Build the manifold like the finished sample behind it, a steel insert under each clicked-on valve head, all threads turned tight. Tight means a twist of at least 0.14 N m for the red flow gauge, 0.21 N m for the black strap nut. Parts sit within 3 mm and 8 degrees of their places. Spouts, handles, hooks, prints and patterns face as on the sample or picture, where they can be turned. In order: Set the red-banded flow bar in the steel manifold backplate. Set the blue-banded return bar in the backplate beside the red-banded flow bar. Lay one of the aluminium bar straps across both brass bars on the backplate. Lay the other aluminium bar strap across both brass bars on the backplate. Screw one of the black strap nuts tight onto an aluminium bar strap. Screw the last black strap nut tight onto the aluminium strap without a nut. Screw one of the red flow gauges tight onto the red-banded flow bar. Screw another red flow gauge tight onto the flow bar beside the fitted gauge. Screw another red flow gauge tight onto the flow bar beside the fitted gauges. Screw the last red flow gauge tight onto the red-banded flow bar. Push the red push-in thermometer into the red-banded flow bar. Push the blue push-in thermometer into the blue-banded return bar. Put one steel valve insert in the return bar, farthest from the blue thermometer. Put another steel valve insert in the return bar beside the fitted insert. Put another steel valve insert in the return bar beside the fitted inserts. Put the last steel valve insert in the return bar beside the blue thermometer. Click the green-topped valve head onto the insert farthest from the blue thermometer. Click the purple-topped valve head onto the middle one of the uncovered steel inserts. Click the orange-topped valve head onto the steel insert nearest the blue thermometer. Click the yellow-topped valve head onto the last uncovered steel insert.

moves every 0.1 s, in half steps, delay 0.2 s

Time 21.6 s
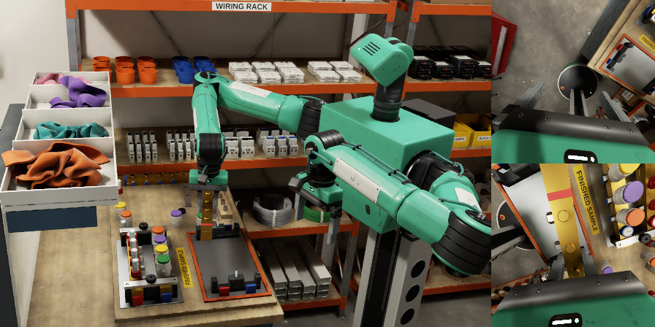C525 R485722623500600500401500489032e476653714 L551681542500600500444500583110e609639471

R509552495502492500500
R506540501502498500500
R504518503
hold
hold
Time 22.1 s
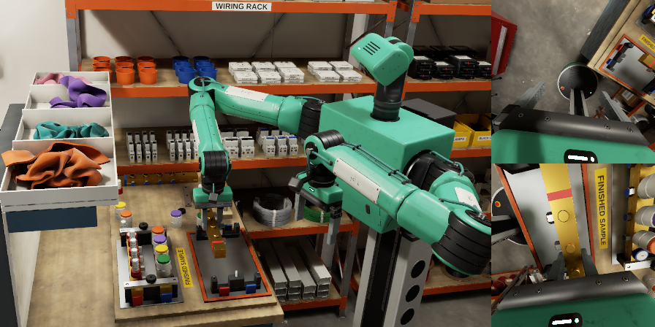C525 R487735621501600500403501478032e474658710 L551681542500600500444500583110e609639471

hold
hold
hold
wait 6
R509494483502498500500
R514496464502498498500
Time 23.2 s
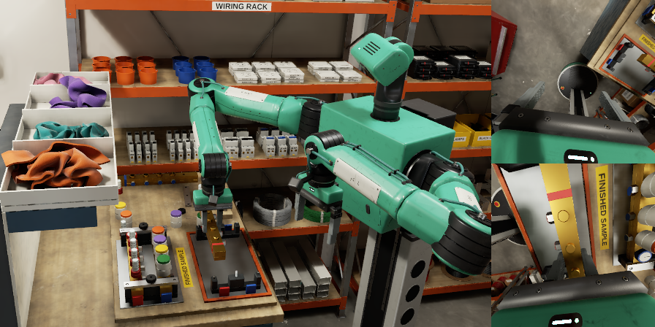C525 R487735621501600500402501478032e474657710 L551681542500600500444500583110e609639471

R519496444503500494500
R520498436503500492500
R517502440503500492500
R513504455501500490500e486504445 Le500500500
R508508477502500488500e493504467
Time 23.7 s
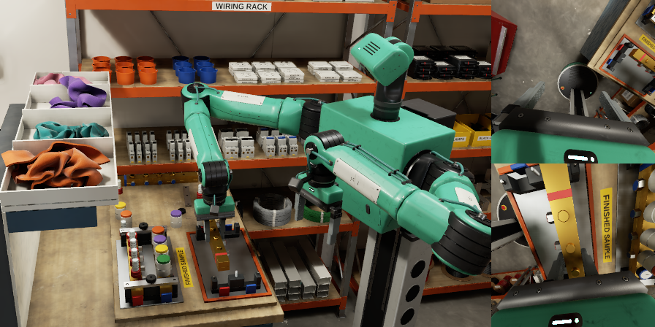C525 R490737607506600503403506477032e469659694 L551682542500600500444500583110e609639471

R503512494504500488500e496510485
R502508502503500492500e497508493
R502502502e499502494
R496496499
R494494499
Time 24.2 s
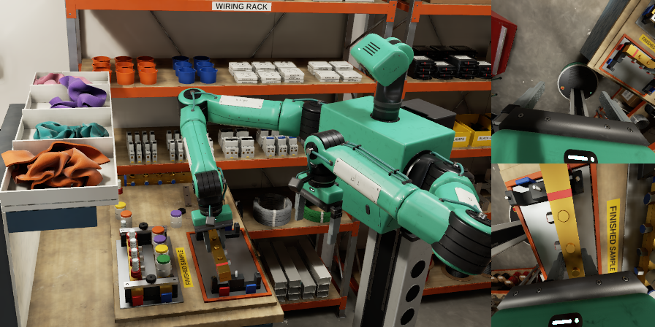C525 R491741604514599504404515478032e468661690 L551681542500600500444500583110e609639471

R498496500499500510500
R504500501495500519500
R506504499493500519500
R506504499494500511500
R506506501497500506500
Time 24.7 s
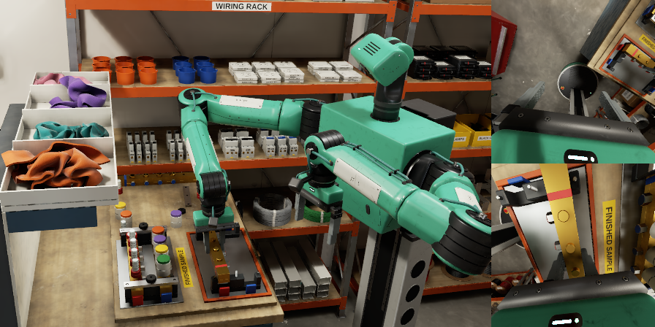C525 R490742603504600500403504477032e468661690 L551681542500600500444500583110e609639471

R504506501
R503502505
R503496509
R501498506504500501500
R504502503506500501500
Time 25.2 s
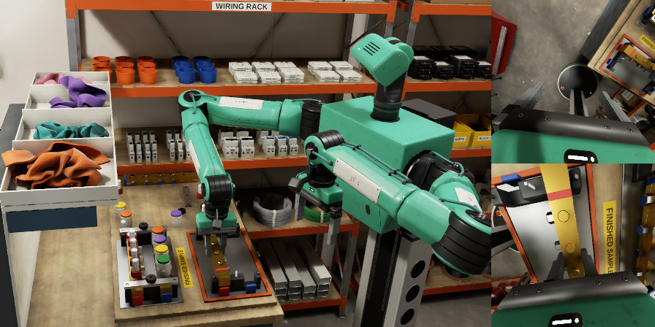C525 R491745604501600499403501477032e468662690 L551681542500600500444500583110e609639471

R504506501
R504506499
R504504501
R504500501
hold
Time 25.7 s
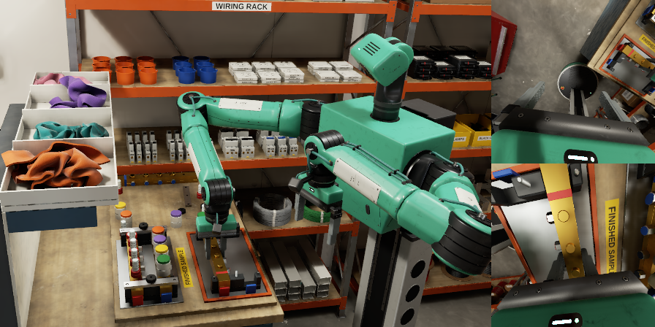C525 R491748604501600501403501477032e467663689 L551681542500600500444500583110e609639471

hold
hold
R504500501500500500510
hold
hold
hold
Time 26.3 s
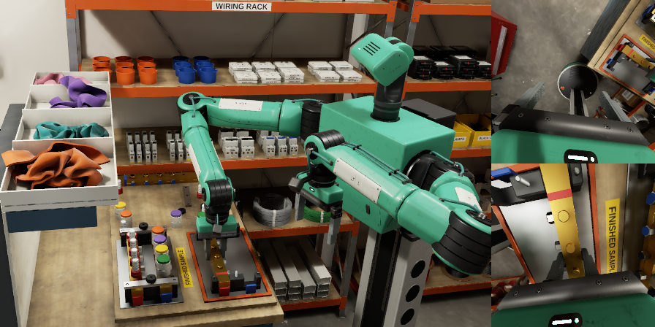C525 R491748604500600501403501477042e467664688 L551681542500600500444500583110e609639471

R500492502
R500480502
R502462502
R502444500500500502500e501468506 Le498504500
R502442500
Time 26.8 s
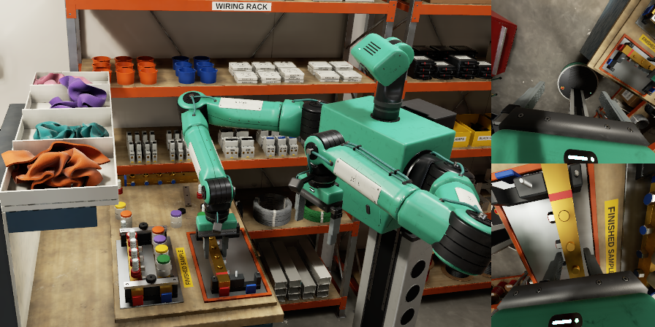C525 R491745604501600501403501477042e468662689 L551682542500600500444500583110e609639471

R502454500
R502472500
hold
hold
hold
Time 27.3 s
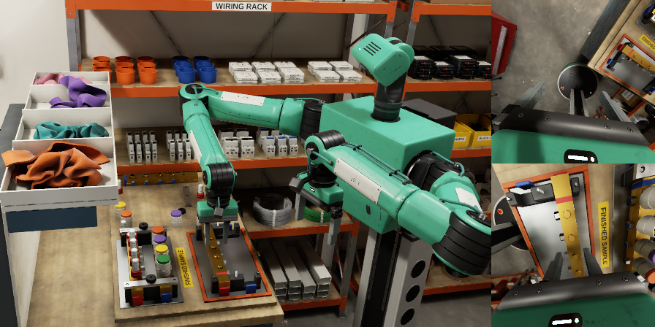C525 R491735604500600501403500477042e468657691 L551681542500600500444500583110e609639471

hold
hold
hold
R500498502
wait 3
R502500500 L502496500
Re499496496 L502490500e500492500
Re499490496 L502482500e500482500
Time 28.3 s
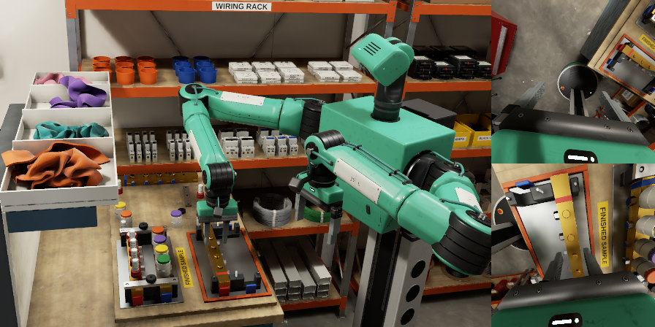C525 R491735604500600501403500477042e468657691 L551681542500600500444500583110e609639471

Re499486494 L502474502e498476500
Re499486494 L504468503e498472500
Re499484492 L504464501e498468500
Re499480492 L502462500e500464500
Re499482492 L502462500e498464500
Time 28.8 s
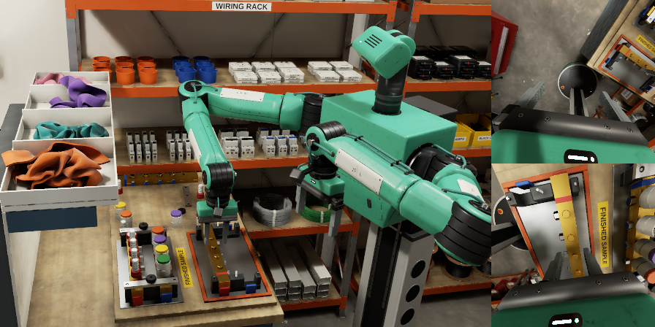C525 R491735604500600501403500477042e468654690 L551675542500600500444500583110e609634471

Re499482492 L502464502e498466500
R502498500e499482492 L502466502e498468500
Re499488494 L504474501e498476500
L504480501e500482500
R502498500 L502488500
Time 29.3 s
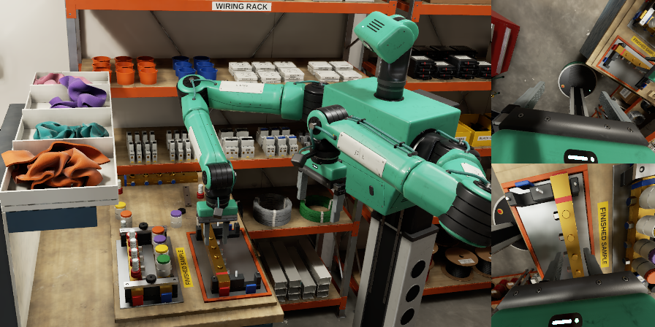C525 R491735604500600501403500477042e467649688 L551666542500600500444500583110e609624471

hold
hold
hold
R495496518498506500500
R484494536498512500506
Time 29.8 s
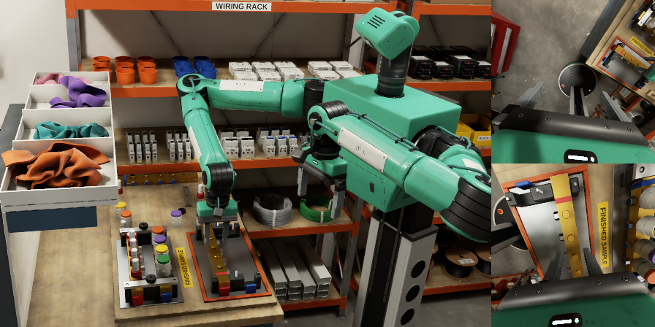C525 R491735604500600501403500477042e467648688 L551664542500600500444500583110e609621471

R470496562498520500500e518490569
R461498581500528500500
R456500592500532500500
R455500598500534500500
R453498596500534500500
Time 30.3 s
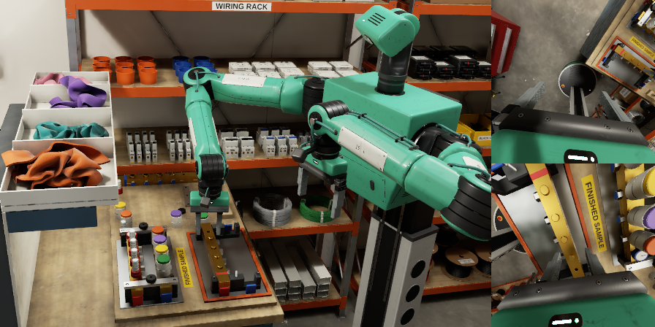C525 R482735621500600500400500498048e473647708 L551664542500600500444500583110e609620471

R453498594500534500500
R453500594500532500500
R453500596502534500500
R455500596502534500500
R453498596500532502500
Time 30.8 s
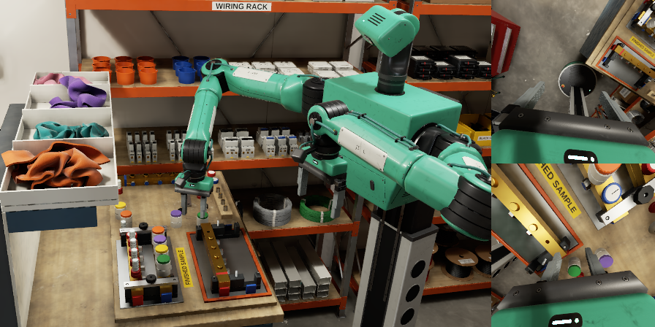C525 R469735647500600499404501529048e488646732 L551664542500600500444500583110e609620471

R453498594500532502500
R453500594502534500500
R455500594502534500500
R455500594500532500500
R453498596500534500500e538502530
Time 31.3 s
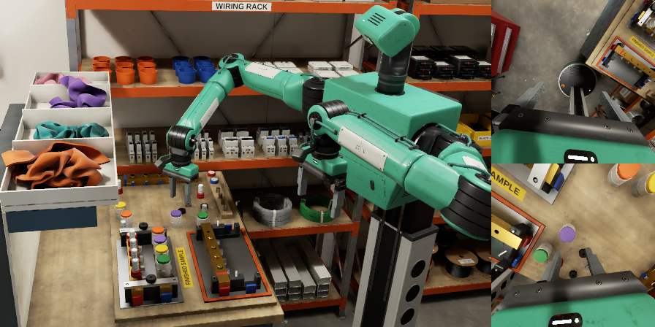C525 R456735673500600500418500557048e501644746 L551664542500600500444500583110e609620471

R453498594500534500500e531504523
R453500596500534500500e526502518
R453498596500534502500e521498511
R455500594502532500500e515500508
R455500596502532500500e510502503
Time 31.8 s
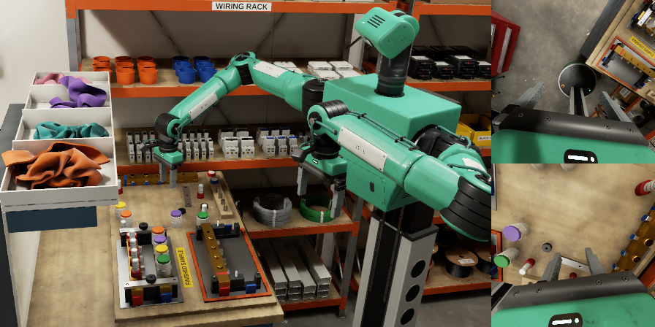C525 R445736696500600499437501578048e509644752 L551664542500600500444500583110e609621471

R453498594502534500500e502502500
R454498592500534500500e497500495
R456500590500532502500e493500493
R461500581502528502500e487502492
R473502557502520500500
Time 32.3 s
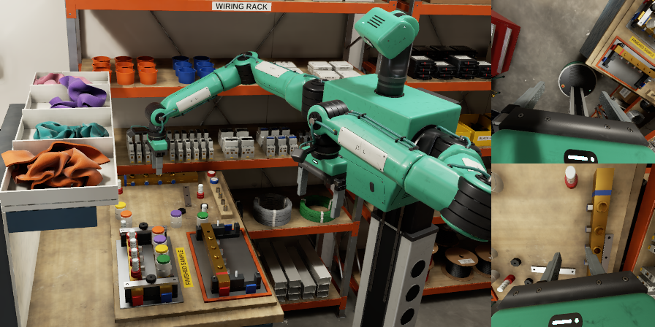C525 R431736724500600499467501594048e511644753 L551664542500600500444500583110e609621471

R487508532502512500500
R496506514
hold
hold
hold
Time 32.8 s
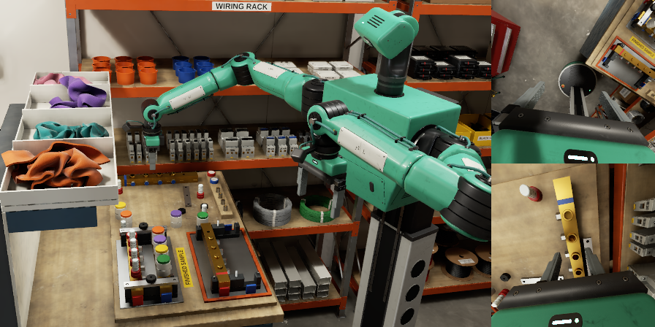C525 R426738733500600500477500597048e509645752 L551664542500600500444500583110e610621471

hold
hold
R502496498
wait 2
R504496499
hold
R502500498
R504516501
R508536503500502500500
R508554503
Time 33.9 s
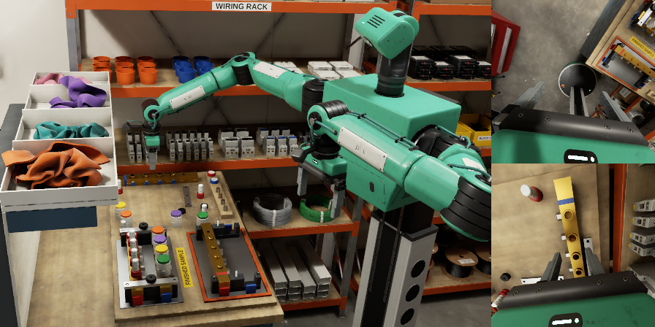C525 R426738733500600500477500597048e509645752 L551664542500600500444500583110e609621471

R506560501
R504550501
R502530498
R504512501
hold
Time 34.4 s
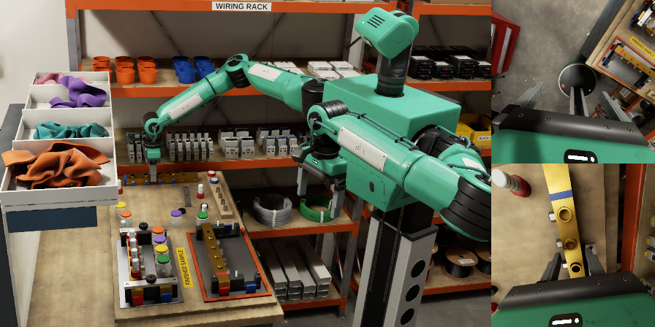C525 R427752733500600500477500597048e504647748 L551664542500600500444500583110e609621471

hold
R502496498500500500460
R502496498500500500460
R502496498500500500460
R502496498500500500469
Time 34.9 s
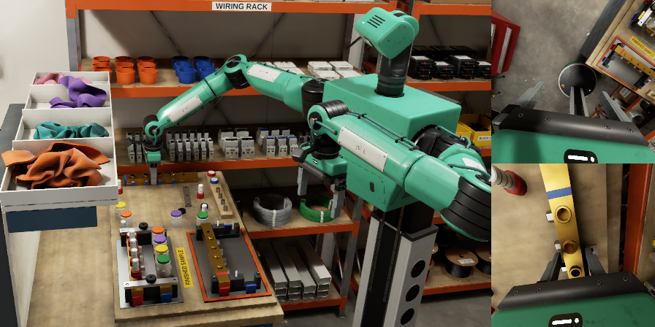C525 R427753733500600500477500597037e504647748 L551664542500600500444500583110e609621471

hold
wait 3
R502478498
R502454498
R505422497
R511398492500496502500
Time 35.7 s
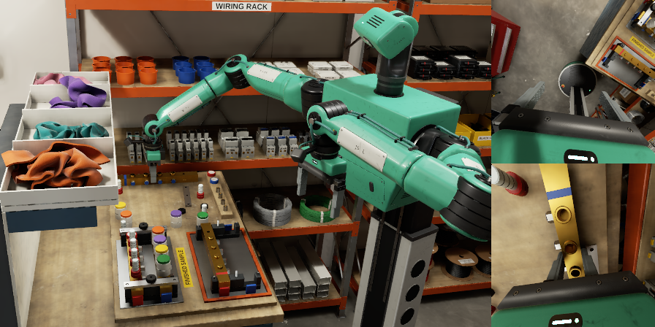C525 R427750733500600500477500597032e505646749 L550664542500600500444500583110e610621471

R527408470500488502500
R542438448500478500500
R553466427500470500500e522506513 Le494500501
R559480418500466500500
R564484413498464500500
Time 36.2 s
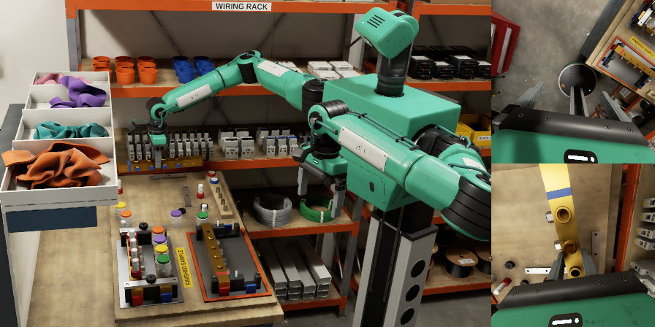C525 R433733726499600500466499594032e514644755 L551664542500600500444500583110e610621471

R569486415500466498500
R568484413500466498500
R568484413500464498500
R566486413500464500500
R566486413500464500500
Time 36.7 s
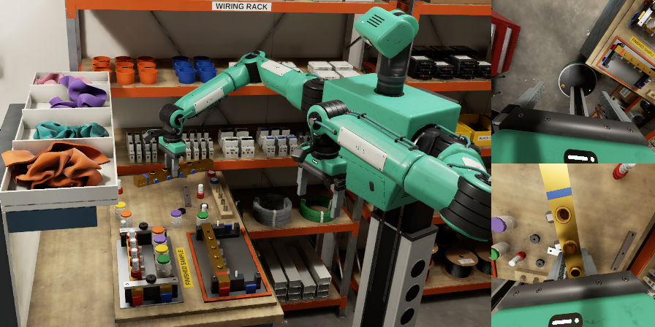C525 R451731701500600500435500576032e518644757 L551664542500600500444500583110e610621471

R567486415500464498500
R567486415500464498500
R567488415500464500500
R566490413500464500500
R565492415500464500500
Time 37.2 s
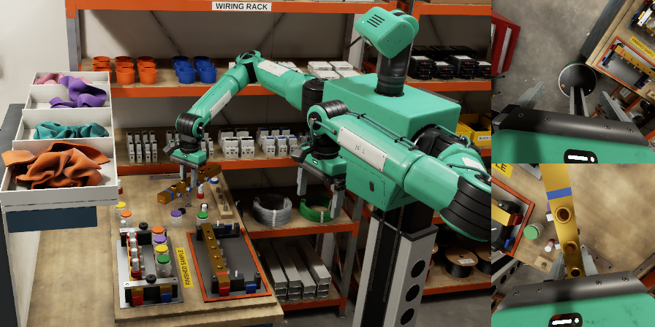C525 R466730680500600500415500552032e514644755 L551664542500600500444500583110e609621471

R565492415500464500500
R567492415500464500500e435506450
R565492417500466500500e430502439
R565490417500466500500
R565492417500464500500
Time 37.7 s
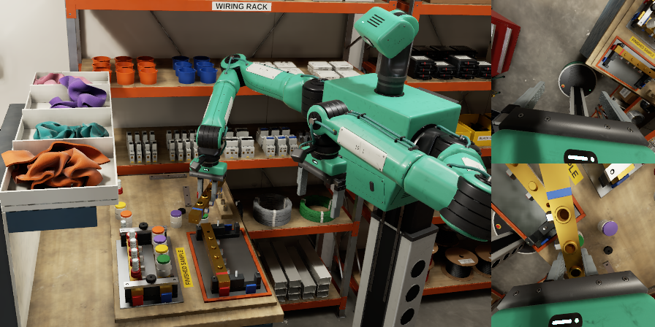C525 R484730655499600499402500518032e497645742 L551664542500600500444500583110e609621471

R567492415500464498500
R565494419500466500500
R560498424502468500500e435506397 Le498504500
R552506437502472500500e446506403
R532516460500482500500e467512434 Le498502500
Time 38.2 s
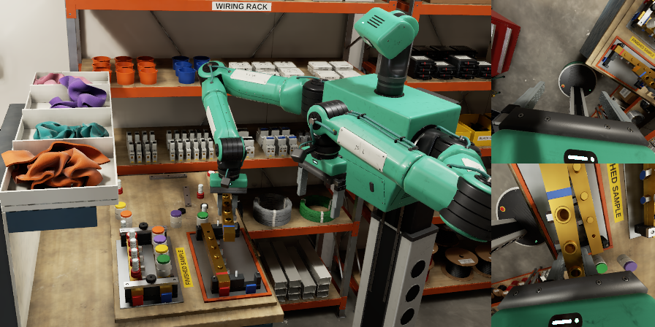C525 R499730635500600499401500489032e482647724 L551664542500600500444500583110e609621471

R517524482e485512465
R507516497500498500500e494508487
hold
hold
hold
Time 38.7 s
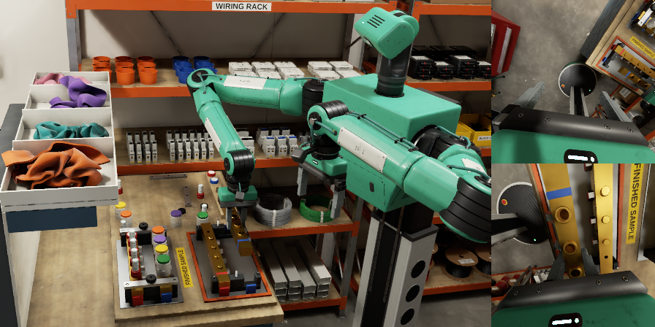C525 R505735627500600499403500477032e474650710 L551664542500600500444500583110e609621471

hold
hold
R502492500
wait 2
R507494481502500498500
R512496459503500496500
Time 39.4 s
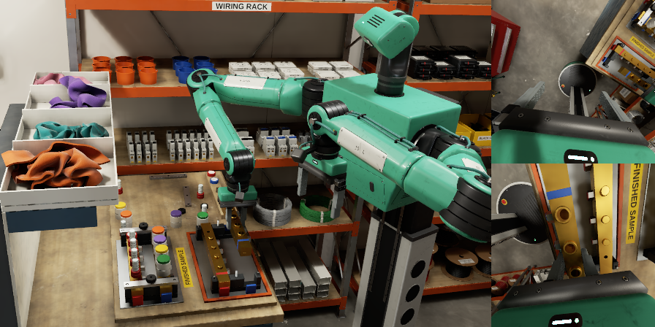C525 R505735627500600499403500477032e474650710 L551664542500600500444500583110e609621471

R517498440503500494500
R521498430503500494500
R520502436503500492500e479510422
R516504450501500490500e487506441
R508510473502500486500e495506467
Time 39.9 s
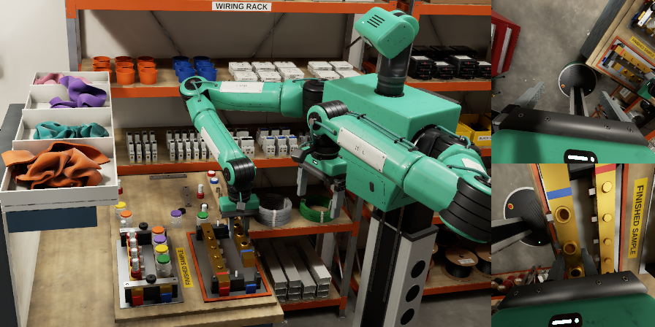C525 R508737612506600502403506478032e469653691 L551664542500600500444500583110e609621471

R503512492504500486500
R502510502503500492500
R500504502
R498498500
R496494499
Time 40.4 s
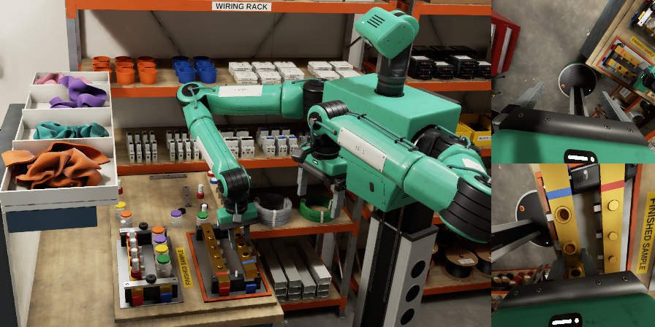C525 R509741608514599503404515478032e468655687 L551664542500600500444500583110e609621471

R498496500499500510500
R502500500495500519500
R502504500493500519500
R504506499494500511500
R504508499497500506500
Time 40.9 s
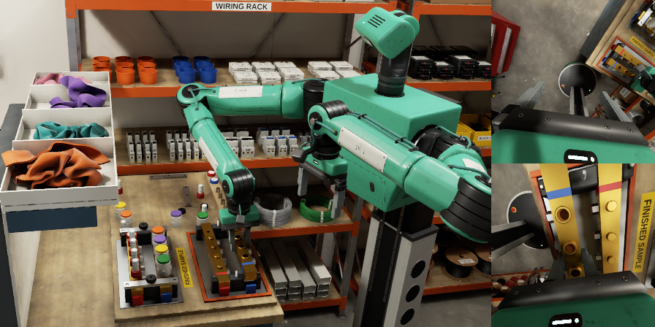C525 R509742608504600500403504478032e468656686 L551664542500600500444500583110e609621471

R504506501
R503500507
R500496510
R501498506504500501500
R502504502 L504498503
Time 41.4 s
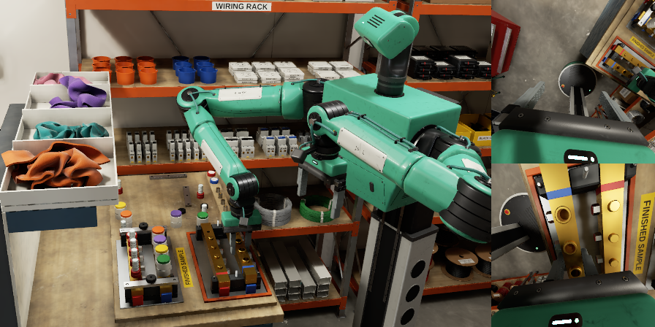C525 R509745609502600498403501477032e468658687 L551664542500600500444500583110e609621471

R504506501504500501500
R502506498
R502502498
R502500500
hold
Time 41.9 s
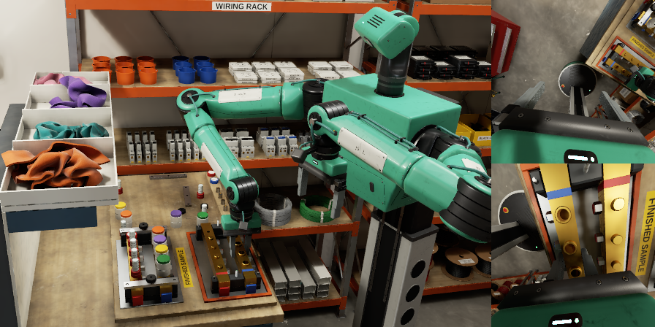C525 R509748608502600500403502477032e468660685 L551664542500600500444500583110e609621471

hold
R502500500500500500510
hold
R504496501
R502480502500500502500
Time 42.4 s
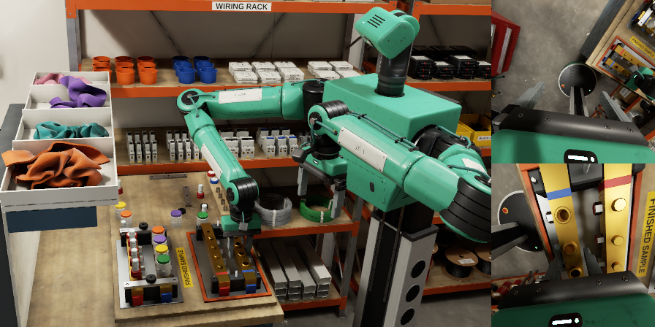C525 R509749608501600500403501477042e468660685 L551664542500600500444500583110e609621471

R501458504e498474502
R495438518500500502500e498460524
R487430534500500502489e504456551
R472446565e517460588
R461470587500502500500e532468612
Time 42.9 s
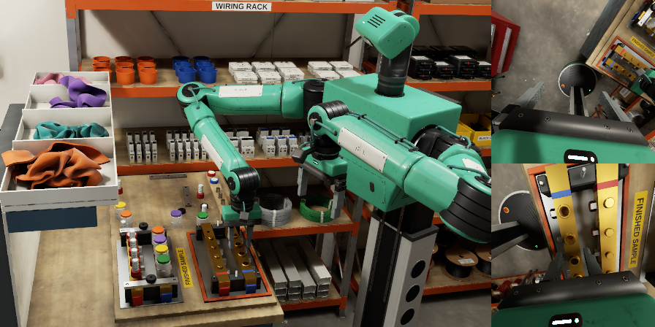C525 R507737612500600500403500477031e468653691 L551664542500600501444500583110e609621471

R455484596
R455488596500502500500
R455494598
R455496598502502500500
R453498598
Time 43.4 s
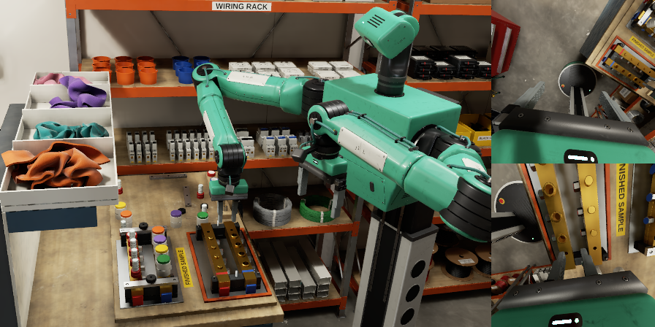C525 R496732636500600499402500479031e482647723 L551664542500600500444500583110e609621471

R453500596500502502500
R455502596500504502500
R455504596
R455506596502502500500
R455506596502502500500
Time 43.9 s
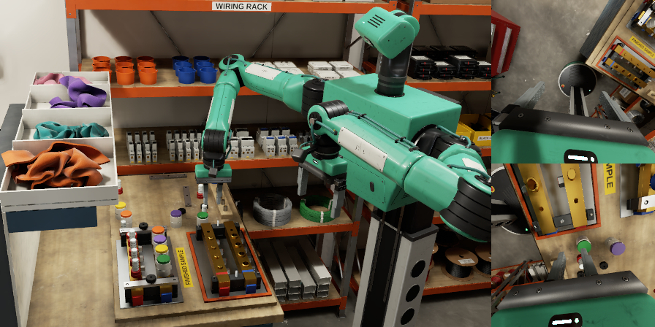C525 R483733663500600499402500481031e504645748 L551664542500600500444500583110e609621471

R455506596e565498538
R455504596500502500500e560502533
R455504596e554504528
R455506594502502502500
R456506592502502502500
